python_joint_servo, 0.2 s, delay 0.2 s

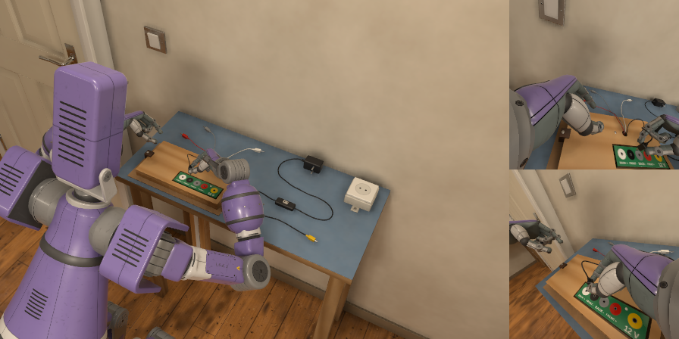R joints 67 36 -26 116 74 -70 43, 487 -27 90, -26 69 -68, 94 35 0, 0, tips 15 38 124, 16 59 125, 6 45 63, -10 43 56. L joints 60 46 -13 133 52 -74 81, 511 126 146, 21 -74 -64, -96 -27 0, 19, tips 15 -23 124, 15 -70 126, 6 -44 74, -10 -41 66. Torso joints 350. Base. Camera -382 -677 1202, 62 31 -72, 47 -88 3
right.servo_j([1.163, 0.620, -0.460, 2.022, 1.291, -1.216, 0.749])
right.gripper.move(0.000)
right.move_thumb(0.015, 0.038, 0.124)
right.move_index(0.016, 0.059, 0.125)
right.move_middle(0.006, 0.045, 0.063)
right.move_ring(-0.010, 0.043, 0.056)
left.servo_j([1.045, 0.802, -0.228, 2.321, 0.903, -1.300, 1.419])
left.gripper.move(0.019)
left.move_thumb(0.015, -0.023, 0.124)
left.move_index(0.015, -0.070, 0.126)
left.move_middle(0.006, -0.044, 0.074)
left.move_ring(-0.010, -0.041, 0.066)
torso.move(0.350)
base.move(0.000, 0.000, 0.000)

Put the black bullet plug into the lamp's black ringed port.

right.servo_j([1.124, 0.617, -0.466, 2.027, 1.275, -1.186, 0.731])
right.move_thumb(0.017, 0.053, 0.118)
right.move_index(0.018, 0.044, 0.120)
right.move_ring(-0.011, 0.042, 0.056)
left.move_thumb(0.015, -0.023, 0.125)
left.move_ring(-0.010, -0.041, 0.067)
